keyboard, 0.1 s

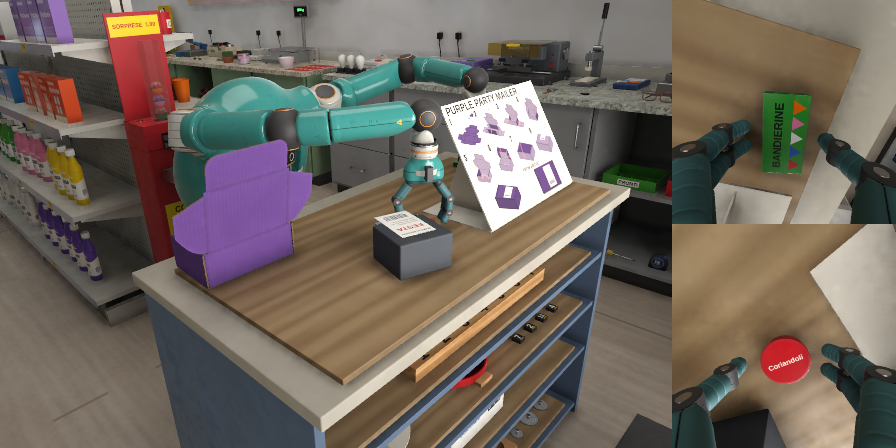R 174 472 1081, -1 100 0, 99 1 16, 81, tips 0 -50 145, 12 49 147, -12 48 147. L 392 473 1515, 1 100 0, 56 0 83, 73, tips 0 46 146, 12 -45 147, -12 -44 147. Base. Camera 513, -2 41 91, 100 5 0

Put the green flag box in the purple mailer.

R> f3 x24 thumb 0 4 0 index 0 -4 0 middle 0 -4 0 L> f4 x22 thumb 0 -4 0 index 0 4 0 middle 0 4 0
